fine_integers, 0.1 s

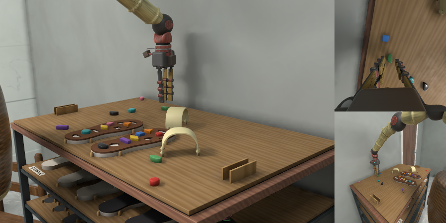R 801 -116 67, 0 0 -100, -98 -20 0, 30. Base. Camera -279 -1153 369, 71 67 -24, 68 -73 -3
80149,-11603,6716,-24302,19867,34,3025,0,0,0

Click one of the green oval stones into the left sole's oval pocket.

80097,-11617,6330,-24349,19814,40,3026,5,6,1
